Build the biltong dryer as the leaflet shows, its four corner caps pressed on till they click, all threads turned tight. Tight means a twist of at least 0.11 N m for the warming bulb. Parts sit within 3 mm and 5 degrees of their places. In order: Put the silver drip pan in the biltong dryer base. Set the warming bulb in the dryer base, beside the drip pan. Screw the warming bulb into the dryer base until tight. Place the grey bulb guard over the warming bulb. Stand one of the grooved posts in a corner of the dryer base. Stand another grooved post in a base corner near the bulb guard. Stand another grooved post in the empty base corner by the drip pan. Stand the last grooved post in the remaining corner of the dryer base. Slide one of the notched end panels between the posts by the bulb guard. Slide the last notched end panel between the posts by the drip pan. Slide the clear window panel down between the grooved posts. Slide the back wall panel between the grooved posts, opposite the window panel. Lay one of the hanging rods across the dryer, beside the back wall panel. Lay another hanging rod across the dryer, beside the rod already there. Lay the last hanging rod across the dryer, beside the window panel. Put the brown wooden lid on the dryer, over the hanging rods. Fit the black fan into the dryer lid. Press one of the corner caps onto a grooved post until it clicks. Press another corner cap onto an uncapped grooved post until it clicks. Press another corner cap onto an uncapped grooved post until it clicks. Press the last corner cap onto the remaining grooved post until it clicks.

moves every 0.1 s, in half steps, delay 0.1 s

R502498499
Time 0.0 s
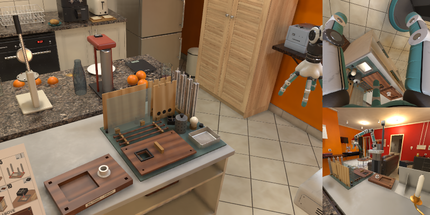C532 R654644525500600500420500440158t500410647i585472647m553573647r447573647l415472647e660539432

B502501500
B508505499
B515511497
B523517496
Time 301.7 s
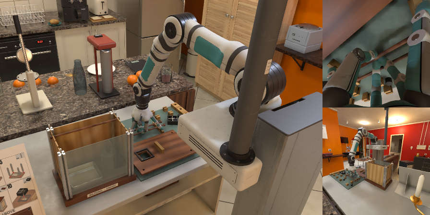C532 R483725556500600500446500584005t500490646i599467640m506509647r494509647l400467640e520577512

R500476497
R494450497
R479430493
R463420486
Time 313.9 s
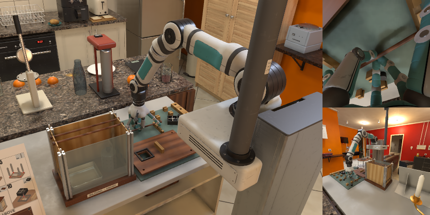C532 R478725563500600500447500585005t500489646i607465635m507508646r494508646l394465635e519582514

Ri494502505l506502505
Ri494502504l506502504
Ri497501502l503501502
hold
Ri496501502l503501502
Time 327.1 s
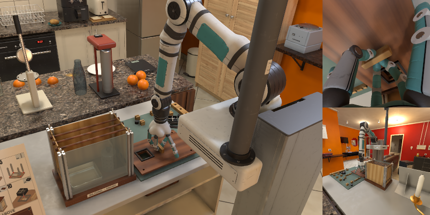C532 R505720521500600500416500446011t500486645i598468641m506512645r494512645l404469642e520558505

Ri496501502l503501501
hold
Ri496501502m490477483l503501501
hold
Rt500528478r509478484
hold
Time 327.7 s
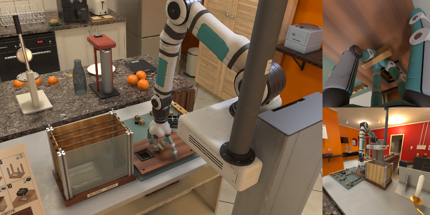C532 R505720521500600500416500446011t500486645i590471645m506511645r493511645l410471645e520558505

R501494499m491476483
hold
Rr508477484
hold
R506484500
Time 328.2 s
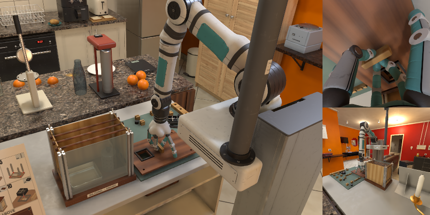C532 R505720521500600500416500446011t500486645i590471645m507511645r493511645l410471645e520557505

R507460499
R514432497i499500500m492476484r507477485
R527408493
R535396490
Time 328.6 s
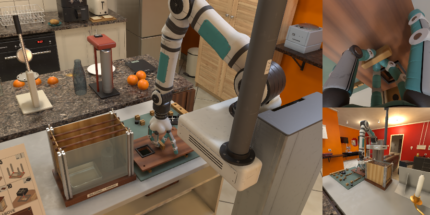C532 R506712521500600500416500446011t500486645i589471645m506511645r493511645l410471645e523551502

R538394487
R533396485500502500500
R524394482
R514394477m493476484r506477485
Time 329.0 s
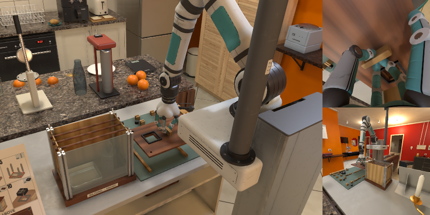C532 R513690518500600500416500446011t500486645i589471645m506511645r493511645l410471645e535531493

R506394472
R493396467
R480400463
R468406459t500529477m494476485r506477486
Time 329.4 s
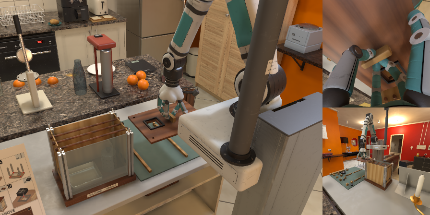C532 R514668512500600501415500447011t500486646i589471645m506511645r493511645l410471645e548516476

R453412456
R442422453497502500500
R432430452
R424438452
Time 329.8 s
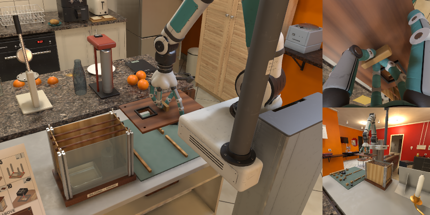C532 R504649503500600500415500447011t500486646i589471645m507511646r493511645l410471645e557510461

R418446452
R414456453m495476485r505477486
R410464455
R404476457
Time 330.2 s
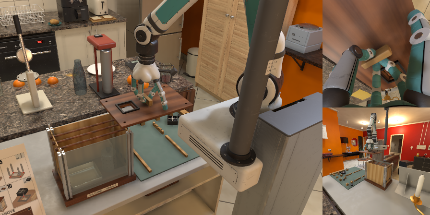C532 R487638492501600500415501447011t500486646i589471645m507511646r493511645l410471645e556509456

R400488462
R400502467500502500500
R401516474m496476485r504477486
R404530480
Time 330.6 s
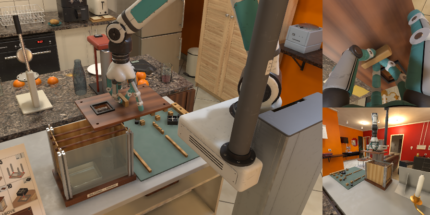C532 R465636484501600500415501448011t500485646i589471645m507511646r493511645l410471645e543513457

R408542487
R417548493
R426550497t500529476m497476485r503477486
R445546498
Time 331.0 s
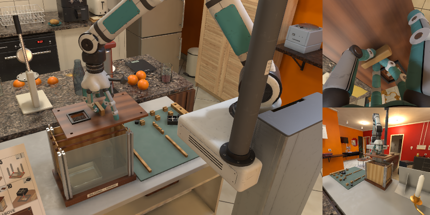C532 R445645481502600500414501448011t500485646i589471645m507511646r493511645l410471645e525523459

R467540499
R487524499
R499508501m497476486r502478487
hold
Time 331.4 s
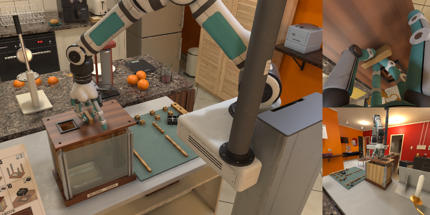C532 R436654481501600500414501448011t500485645i589471645m507510646r493511645l410471645e516531461

hold
hold
R504498499
R504502499
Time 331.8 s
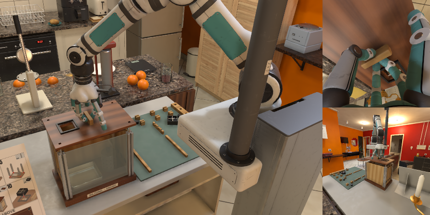C532 R436655481501600500414501448011t500485645i589471645m507510646r493511645l410471645e516531461

R504506499
R504506499
R504506499m498476486r501478487
R504508499
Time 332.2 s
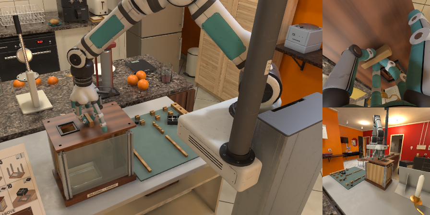C532 R436657481501600500414501448011t500485645i589471645m507510646r493511645l410471645e515532461

R503508500
R503506500
R503506500t500530476m499476486r500478488
R504506499
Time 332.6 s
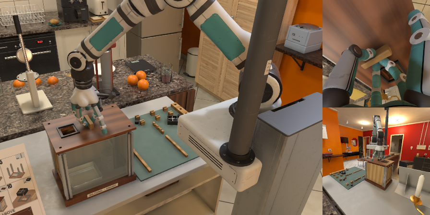C532 R436659481501600500414501448011t500485645i589471645m507510646r493510645l410471645e514533461

R504506499
R504506499
R503506500
R503506500
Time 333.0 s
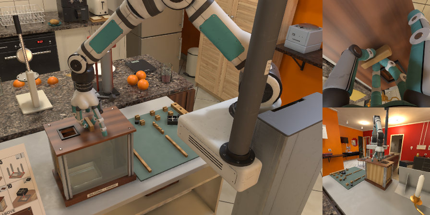C532 R436662481501600500414501448011t500485645i589471645m507510646r493510645l410471645e513534462

R504506499
R504502499
hold
Rm500476487r499478489
hold
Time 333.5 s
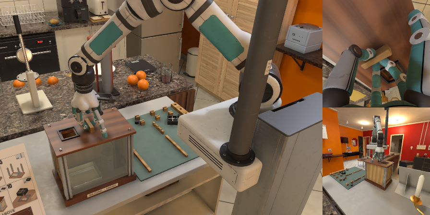C532 R436663481501600500414501448011t500485645i589471645m507510646r492510645l410471645e512535462

R503496500
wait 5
Rm501476487r498478489
hold
Rt500529477m500477488r500479490
R504498499t500515491m498490495r502492496
R504500499t500499500m499500500r500499500
Rm501500500r499500500
Rm501500500r499500500
Rt500500499m501500499r499501499
Rt500499499m502501499r499501499
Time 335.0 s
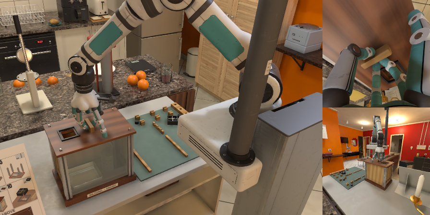C532 R436663481501600500414501448015t500483646i589471645m507512646r492512646l410471645e512535462

Rt500495500i503499499m505505500r496505500l497499499
Rt500492500i512496493m507508500r493508500l488496494
Rt500494501i516495491m506507501r494506501l487496492
Rt500498501i515495490m503504501r497504501l485495489
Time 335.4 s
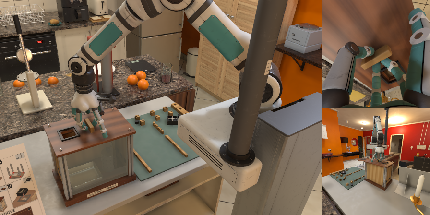C532 R436663481501600500414501448025t500478646i592470644m511516646r489516645l406470643e512535462

R503498500i512496491m501501501r499501501l489496492
Ri505499496l491497493
Ri508498493l494498495
Ri504499497
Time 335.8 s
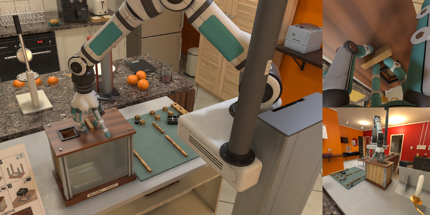C532 R436663481501600500414501448033t500476647i607465634m514520647r486519646l390464632e512535462

Ri503499497
hold
R504482499i502499498
R504458499
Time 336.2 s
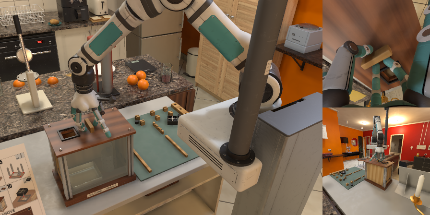C532 R436663481501600500414501448033t500476647i612464630m514520647r486519646l388463630e512535462

R508442503499502501500t500496500m502503500r498503500
R514440509500504500500t500493500m504506500r496506500
R525452520500504500500t500490500m506508500r494509500
R538470533500506500500t500489500m507510500r493510500
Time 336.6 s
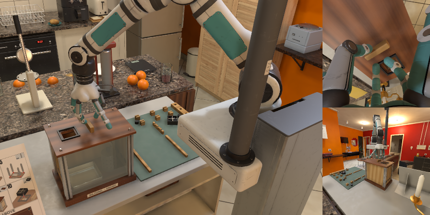C532 R437653482500600500414500450038t500472647i613463629m516522647r484522646l388463629e517530461

R552488550500508500500t500489500m507510500r493510500
R565498568500510500500t500489500m507510500r493510500
R573508576500512500500t500492500m505507500
R576514579500514500500
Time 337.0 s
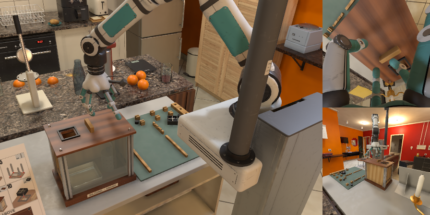C532 R447650492500600500411500454066t500459647i613463629m524533647r476533646l388463629e524525465

R576518579501512499500
R573520579503512500500
R575524578501512501500
R576526579500512500500
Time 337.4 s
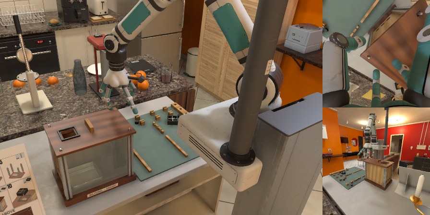C532 R463654510500600500407500463075t500454647i613463629m527537647r473537646l388463629e530523472

R575528581501512499500
R573530579501512499500
R572530578501512499500
R573532576500514500500
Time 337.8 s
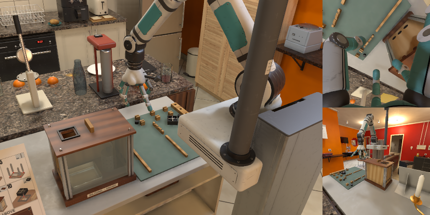C532 R478660527500600500404500472076t500454647i613463629m527537647r473537646l388463629e534525481

R571536576501514501500
R569540578503512500500
R566542578501512499500
R565544576501512499500
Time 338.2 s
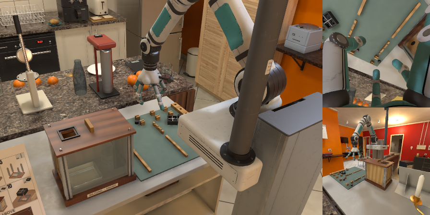C532 R493669544500600500402499481076t500454647i613463629m527537647r473537646l388463629e537530492

R564548575501512499500
R562554574501512501500
R558558572501512501500
R555562572503512500500
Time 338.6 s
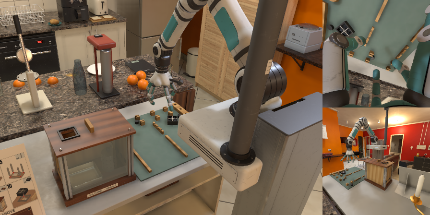C532 R506680561500600499400500490076t500454647i613463629m527537647r473537646l388463629e540539505

R551568568501512499500
R545576565501512499500
R537580559503512500500
R531582554501512501500
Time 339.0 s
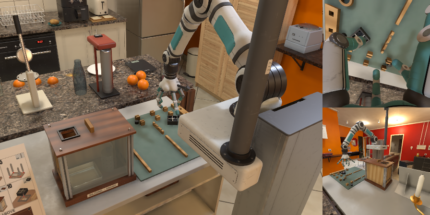C532 R517695576500600499400500499076t500454647i613463629m527537647r473537646l388463629e544553517

R524572544501512501500
R517556531503508500500
R508532517503504500500
hold
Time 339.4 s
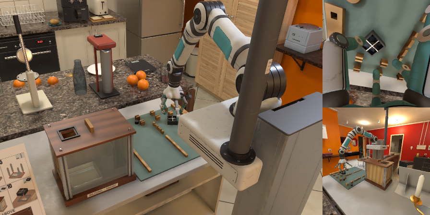C532 R522711586500600500400500507076t500454647i613463629m527537647r473537646l388463629e545569525

hold
R501498499
hold
R503502500
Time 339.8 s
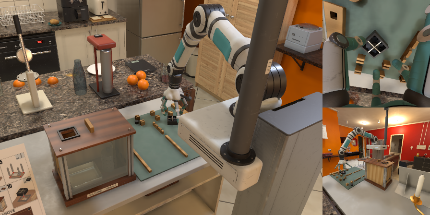C532 R522712587500600500400500508076t500454647i613463629m527537647r473537646l388463629e546571526

R503514500500494500500
R501528501500488500500
R501540501500486500500
R503546500500488500500
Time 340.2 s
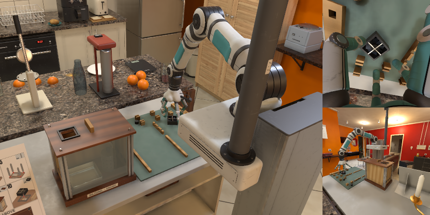C532 R523716587500600500400500503076t500454647i613463629m527537647r473537646l388463629e545574527

R503540500
R503528500
R501512499
hold
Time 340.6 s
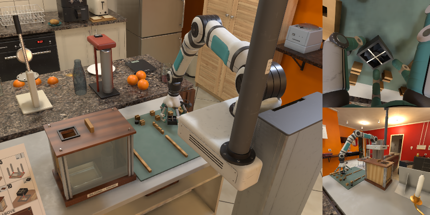C532 R523724588500600500400500498076t500454647i613463629m527537647r473537646l388463629e545581528

hold
R501498499t500502500m499498500r501498500
Rt500505500m497496500r503496500
R501498499500498500500t500505500m497496500
Rt500505500m497496500r503496500
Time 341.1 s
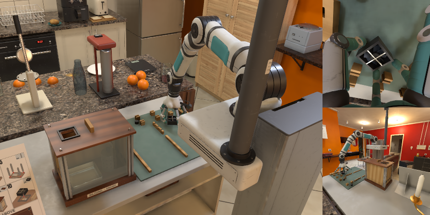C532 R523725588500600500400500498072t500456647i613463629m526536647r474536646l388463629e545582528

Rt500505500m497496500r503496500
Rt500505500m497496500r503496500
Rt500501500m497496500r503496500
Rt500502500m499499500r500499500
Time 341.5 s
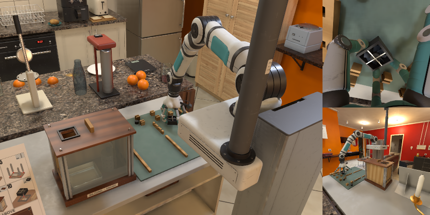C532 R523725588500600500400500497061t500462647i613463629m522531647r478531647l388463629e545582528

Rt500507497i498501502m497495498r503496498l502501502
Rt500513496i495502505m495492497r505493497l506502505
Rt500515494i494502505m494490496r506490496
Rt500514495i494502505l506502505
Rt500514495i494502505m494489496l506502505
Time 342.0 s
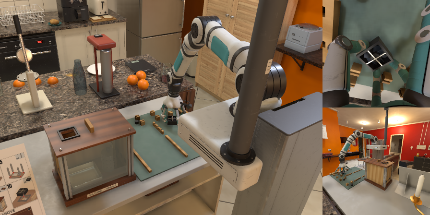C532 R523725588500600500400500497058t500463646i608465634m521530647r479531646l393465634e545582528

Ri494502505l506502505
Ri494502505r505489496l506502504
Ri494502504l506502504
Ri497501502r505489497l506502504
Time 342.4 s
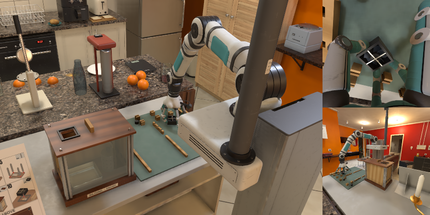C532 R523725588500600500400500497058t500463646i602467639m521530646r479530646l400468639e545582528

Rl507502504
Ri497501501
hold
Ri497501502m495489496l503501501
Ri495502503l503501501
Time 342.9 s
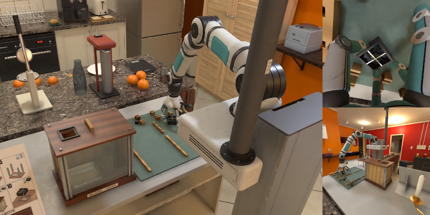C532 R523725588500600500400500497058t500463646i596469642m521530646r479530646l407470644e545582528

hold
R501500499i497501501l502501501
Ri498500501r504489496
hold
Ri497501501
Ri499501500
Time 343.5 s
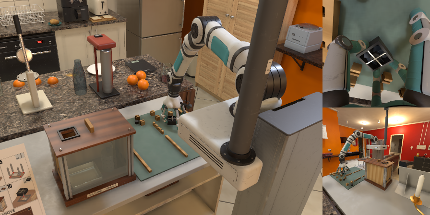C532 R523725588500600500400500497057t500463646i591470645m521530646r479530646l411471645e545582528

hold
R500482497i499500500m496489496
R499458496
R493432484500498500500
R486414469500496500500
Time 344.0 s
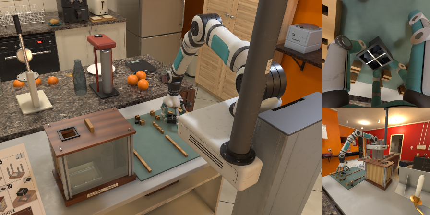C532 R522721587500600500400500497057t500463646i589471645m521530646r479530646l411471645e545578528

R477406458500494500500
R472408452500492500500
R468412448500490500500
R462414442497490500500
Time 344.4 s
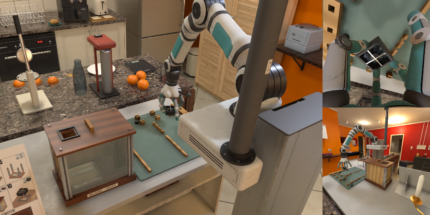C532 R518702579500600501400500493057t500463646i588471645m521530646r479530646l411471645e543560521

R459418439497492500500
R455424438500492500500
R451430433500490500500
R448434431497490500500
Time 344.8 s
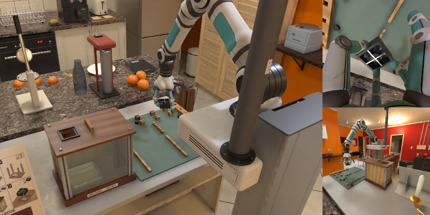C532 R509685567500600501401500486057t500463646i588471645m521530646r479530646l411471645e540543509

R444438429497492500500
R441444429499492501500m497488496r503489496
R439448428499490501500
R439452425499490499500
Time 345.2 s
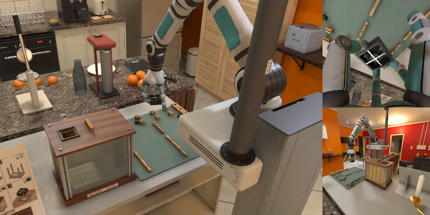C532 R496672552500600501402500480057t500463646i588471645m521530646r479530646l411471645e537533497

R436456425499492499500
R435460426499492501500
R434464425499492501500
R435466424499490501500
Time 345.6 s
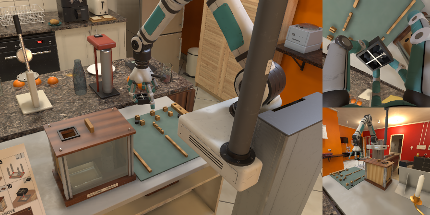C532 R481663536500600501404500473057t500463647i588471645m522529646r479530646l411471645e534527486

R432468424499490501500
R431472422499492501500
R429474424500492500500
R429474424500492500500
